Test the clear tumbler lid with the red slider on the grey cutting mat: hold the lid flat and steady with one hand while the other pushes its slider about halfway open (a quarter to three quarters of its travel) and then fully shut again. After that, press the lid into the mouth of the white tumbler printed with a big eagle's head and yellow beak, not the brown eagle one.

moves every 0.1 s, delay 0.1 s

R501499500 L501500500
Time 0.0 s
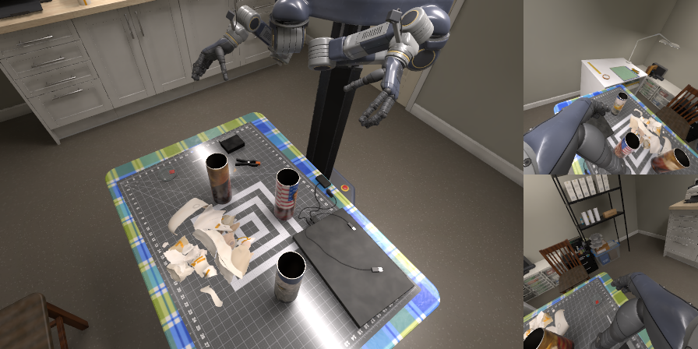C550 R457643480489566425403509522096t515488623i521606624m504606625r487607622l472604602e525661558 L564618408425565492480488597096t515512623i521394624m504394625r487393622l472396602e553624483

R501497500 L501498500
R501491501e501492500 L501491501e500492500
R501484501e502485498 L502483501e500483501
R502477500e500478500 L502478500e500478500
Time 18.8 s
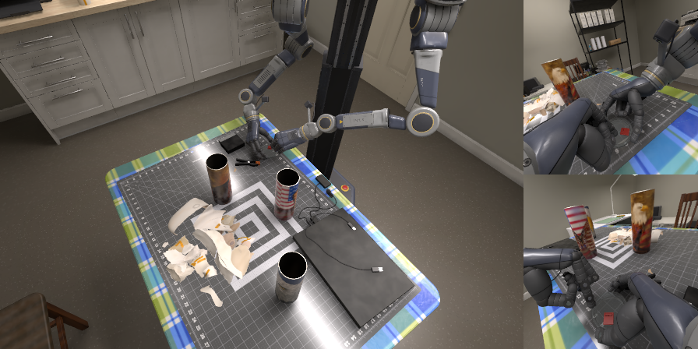C550 R510721465564569467455499411068t515506624i524588626m506589625r490541562l478539557e540648544 L517713464465588531591524535000t521456580i517453624m506456574r490460566l478461559e630652431

L501500501
hold
hold
Rt500506501i501497500m500498500l501501499 L495504506
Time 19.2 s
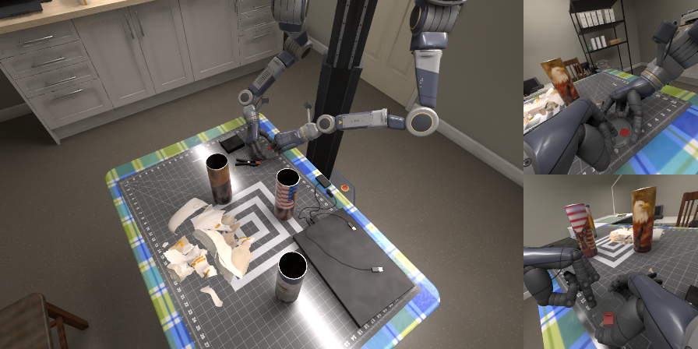C550 R510721465564569467455500411068t515506624i524588626m506589625r490541562l478539557e540648544 L517713464465588531591524535000t521456580i517453624m506456574r490460566l478461559e630652431

Rt500508500i501496500m500497500r500500498l501501498 L489508512
Ri500496500r500500497 L488510513
Ri499495500l500500498 L491509510
Rt501507500i499494500m500497500r500501498l500501498 L495508506
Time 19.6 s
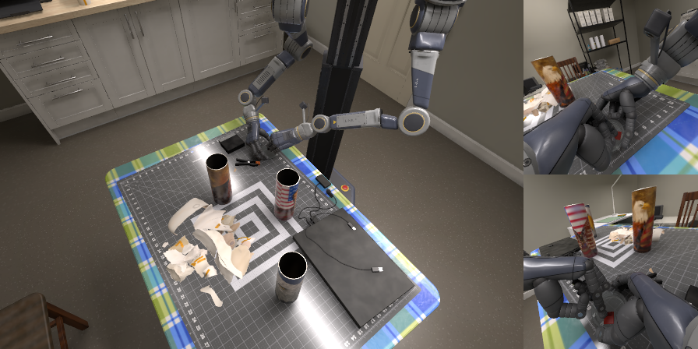C550 R510721465564569467455500411066t514508624i524589625m506588625r490541560l479540554e540648544 L513717469465588531591523535000t521456580i517453624m506456574r490460566l478461559e625656437

Rr500501498 L498506503500500500500
L500504501
hold
Li500499500
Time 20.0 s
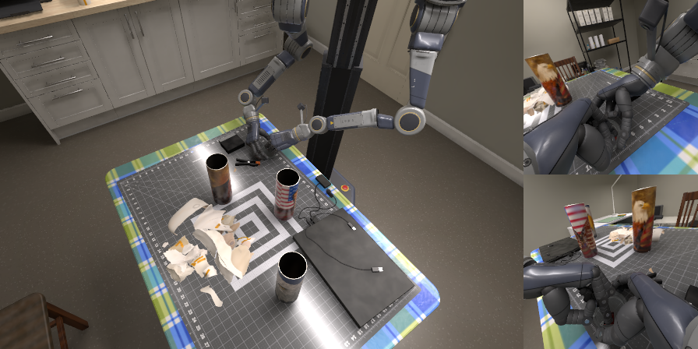C550 R510721465564569467455500411065t514507624i524588625m506587625r490542558l479541553e540648544 L512719470465588532591523535000t521456580i517453624m506456574r490460566l478461559e624656438

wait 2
L501500501
hold
L501501500i499497501
L501501499
Rt502508500r500501499l500500499 L501501498
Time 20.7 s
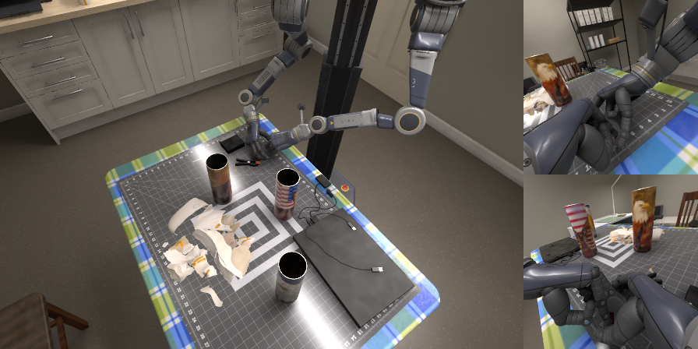C550 R510721465564569467455500411065t514507624i524588625m506587625r490542558l479541553e540648544 L512719470465588532591523535000t521456580i517454624m506456574r490460566l478461559e624656438

L500502496i499497501
L500502496i499497501
L500502496i499496501
hold
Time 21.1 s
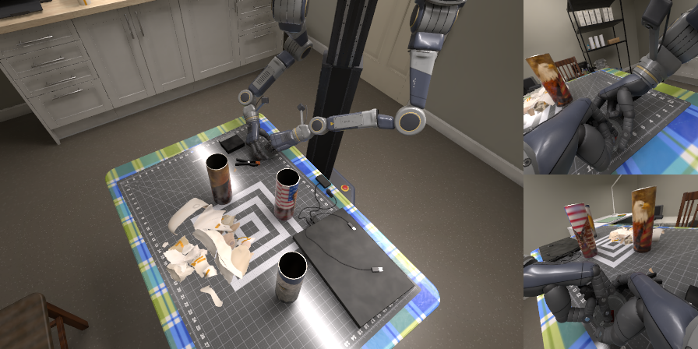C550 R510721465564569467455500411065t515507624i524588625m506587625r490543557l478541552e540648544 L512719469465588532591523535000t521456580i517453624m506456574r490460566l478461559e624656438

L500502498
Li499495501
L501501499
hold
